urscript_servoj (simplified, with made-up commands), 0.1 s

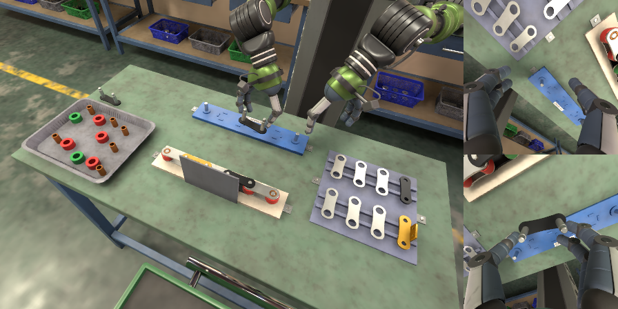R joints 8 -25 119 35 -75 106, 357 -204 968, 9 -7 -99, -50 -87 1, 63, tips 0 -41 145, 12 45 147, -12 33 146. L joints -36 -10 114 14 -66 159, 375 -19 1004, 0 0 -100, 57 -82 0, 92, tips 0 55 146, 12 -54 146, -12 -54 147. Torso joints 816. Base. Camera 874 -147 1439, -61 -15 -78, -26 97 2
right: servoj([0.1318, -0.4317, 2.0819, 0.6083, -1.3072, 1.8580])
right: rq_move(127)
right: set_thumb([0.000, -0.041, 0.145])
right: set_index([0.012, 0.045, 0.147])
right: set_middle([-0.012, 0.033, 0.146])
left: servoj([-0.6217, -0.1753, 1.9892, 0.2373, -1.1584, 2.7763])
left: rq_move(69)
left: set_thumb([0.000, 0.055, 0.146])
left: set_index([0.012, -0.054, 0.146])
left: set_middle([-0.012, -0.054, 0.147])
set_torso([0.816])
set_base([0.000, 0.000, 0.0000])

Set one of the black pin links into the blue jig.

right: servoj([0.0347, -0.5538, 2.0688, 0.6478, -1.2159, 1.7160])
right: rq_move(157)
right: set_thumb([0.000, -0.032, 0.144])
right: set_index([0.012, 0.032, 0.146])
left: set_middle([-0.012, -0.054, 0.146])
set_base([0.000, 0.000, -0.0001])
